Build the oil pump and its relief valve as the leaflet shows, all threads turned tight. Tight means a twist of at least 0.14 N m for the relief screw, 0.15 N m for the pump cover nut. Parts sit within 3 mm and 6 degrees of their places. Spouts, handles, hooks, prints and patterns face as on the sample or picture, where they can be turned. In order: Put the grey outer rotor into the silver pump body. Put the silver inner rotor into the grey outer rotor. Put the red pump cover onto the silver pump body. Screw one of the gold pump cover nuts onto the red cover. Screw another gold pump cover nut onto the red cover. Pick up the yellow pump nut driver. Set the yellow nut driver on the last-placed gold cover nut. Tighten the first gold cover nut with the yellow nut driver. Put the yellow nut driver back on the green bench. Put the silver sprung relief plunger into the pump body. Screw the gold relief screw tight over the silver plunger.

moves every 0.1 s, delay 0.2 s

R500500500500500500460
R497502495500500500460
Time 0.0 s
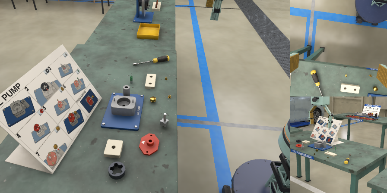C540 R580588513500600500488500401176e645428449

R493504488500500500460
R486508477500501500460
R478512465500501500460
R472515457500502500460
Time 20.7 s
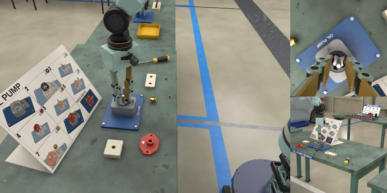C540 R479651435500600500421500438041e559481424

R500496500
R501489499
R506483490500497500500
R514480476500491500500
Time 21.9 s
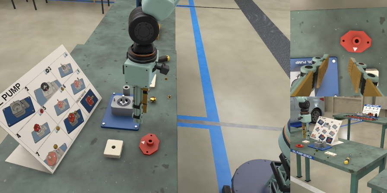C540 R499646401498600501476501403050e570467404

R514517479499490499500
R507515489
R502510497
R500504500
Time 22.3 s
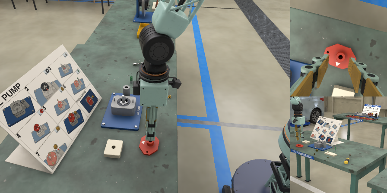C540 R507653388499600502500502400050e570467394

R500501500
hold
hold
R500502500499495500500
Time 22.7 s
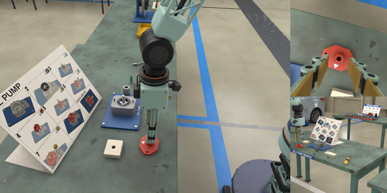C540 R507655388500600501499501400050e568469394

R500504500499489500500
R500506500500480499500
R500507499500472500500
R500508499500467500500
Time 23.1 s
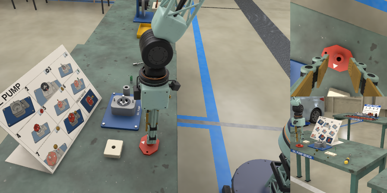C540 R507656388500600500511500401050e568470394

R501508500500466500500
R500511500500475500500
R500515500500485500500
R500514500500493500500
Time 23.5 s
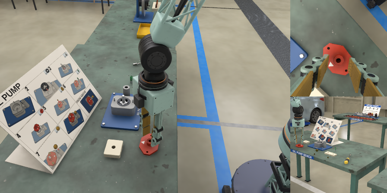C540 R507659388500600500557500418050e566472394

R500510500
R500504500
R500502500
hold
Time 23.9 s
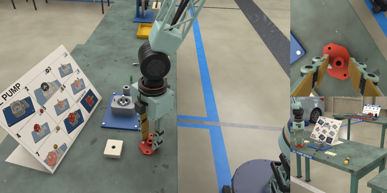C540 R507665388501600500564499423050e562476393

hold
R500500500500500500460
R500500500500500500460
R500500500500500500460
R500500500500500500460
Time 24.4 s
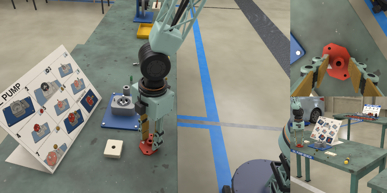C540 R507665388500600500564500423050e562476393

R500500500500500500464
hold
R500498500
R499491501
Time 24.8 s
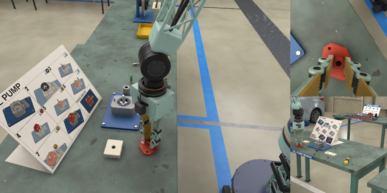C540 R507665388500600500564500423027e562476393

R497482504500502500500
R492473514500511500500
R485468525500521500500
R480470533500529500500
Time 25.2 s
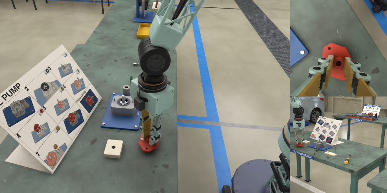C540 R506660389500600500561500421027e564474394

R478475535500535500500
R478480537500538500500
R478481538501538500500
R477481538501538500500
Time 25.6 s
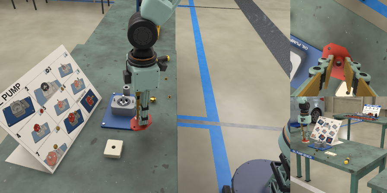C540 R498647404501600499518499402027e568469404

R476483537501538500500
R477484538502537501500
R478488537502535501500
R479494535501527501500
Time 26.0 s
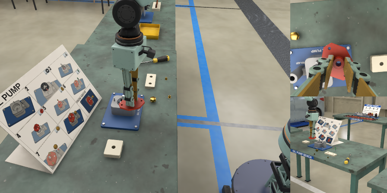C540 R488639421501600498460499408027e568469414

R481503530501516501500
R489509518501508501500
R496511506
R500508500
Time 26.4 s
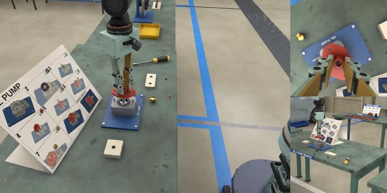C540 R479638435501600499431500428027e565473423

hold
R501499500
hold
R500500500
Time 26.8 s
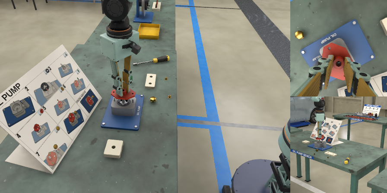C540 R479641436500600500430500429027e564475424

hold
R500501500
R500503500
R500505500
R500505500
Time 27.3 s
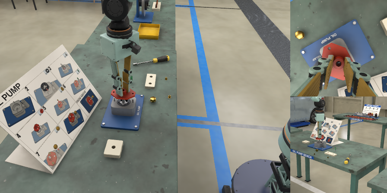C540 R479641436500600500430500428027e564475424

R500505500
R500505500
R500505500
R500504500
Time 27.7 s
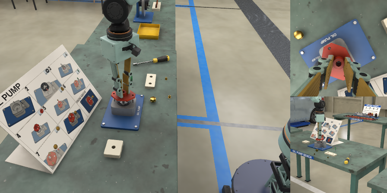C540 R479643436500600500430500428027e563476424

R500505500
R500505500
R500505500
R500505500
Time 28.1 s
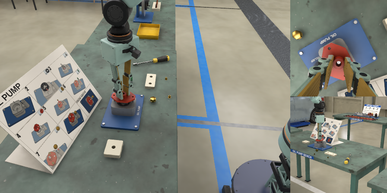C540 R479645436500600500430500428027e562478424

R500505500
R500504500
R500504500
R500505500
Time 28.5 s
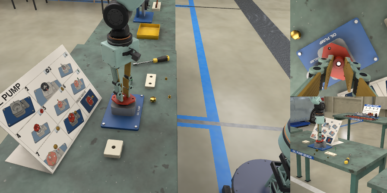C540 R479648436500600500430500428027e561479424

R500505500
R500504500
R500504500
R500503500
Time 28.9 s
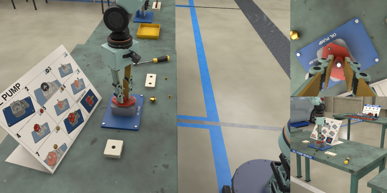C540 R479650436500600500430500428027e560480424

hold
hold
R500501500500500500510
R500501500500500500507
hold
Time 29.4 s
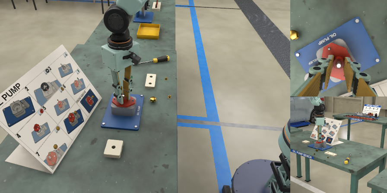C540 R479651436500600500430500428027e559481424

hold
R500495500
R501487500
R505474502500497500500
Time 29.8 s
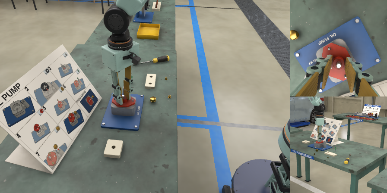C540 R479651436500600500430500428034e559481424

R512461506500493500500
R525464512500485500500
R537481518500474500500
R543498521500467499500
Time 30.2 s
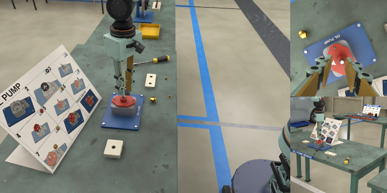C540 R483638437499600500436499423034e565474424

R544509521500465498500
R544516521500465498500
R542520521500465499500
R542520520501465499500
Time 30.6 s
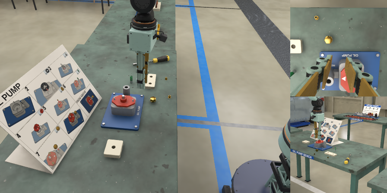C540 R502639446499600499481499402034e576463429

R542521520501465498500
R542522520501465498500
R537523518501472499500
R531522514501480499500
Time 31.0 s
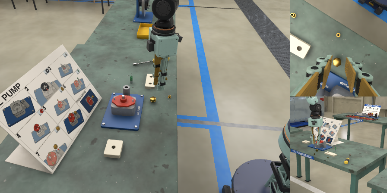C540 R518647454499600499528500404034e579462437

R521519510501488498500
R512515506
R504508502
R501503500500500499500
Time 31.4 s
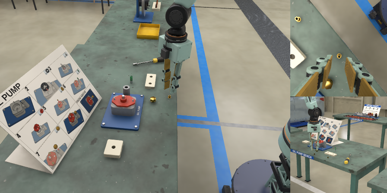C540 R533657460499600499559500419034e579464444

hold
hold
R500501500501496500500
R500503500501490500500
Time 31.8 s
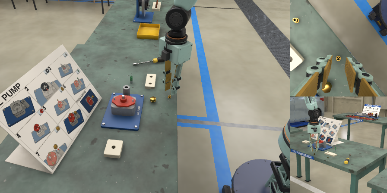C540 R533658461500600499559499419034e578466445

R500504500500481500500
R500504500500473500500
R500503500500468500500
R500504500500465500500
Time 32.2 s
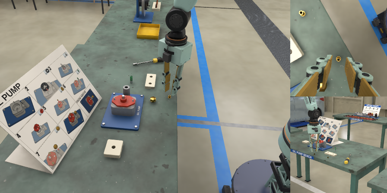C540 R533660461500600500575500434034e577466445

R500505501500464500500
R500505500500464500500
R499504500500464500500
R499504500500467500500
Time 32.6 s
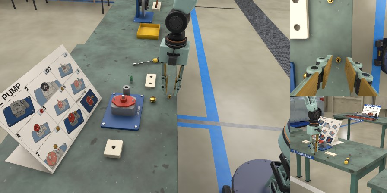C540 R534662461500600500598500482034e576468446

R500507500500475500500
R501509500500483500500
R500510500500491500500
R500509500
